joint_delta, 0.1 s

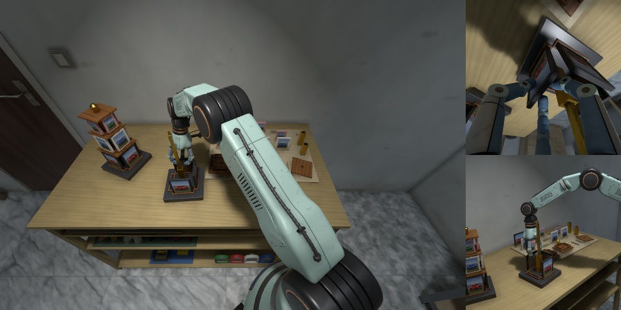R joints 1 54 64 13 62 -157, 624 40 121, -7 20 -98, -86 49 16, 26, tips 0 -21 147, 18 10 146, -18 10 146. Torso joints 312. Base. Head -34 47. Camera 35 166 764, 56 -38 -74, -56 -83 0

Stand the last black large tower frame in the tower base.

R500500500500500500501i500500500m500500500
